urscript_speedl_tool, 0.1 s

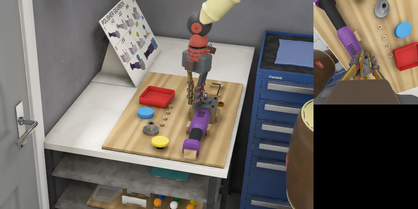R 151 847 1601, 0 100 0, -78 0 63, 14. Base. Camera 943, 1 48 88, 100 -2 0

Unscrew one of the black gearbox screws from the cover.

speedl(in_tool([0.000, 0.015, 0.002, 0.00, 0.01, 2.12]), a=5)
rq_move(228)
set_base([0.000, 0.000, 0.00])
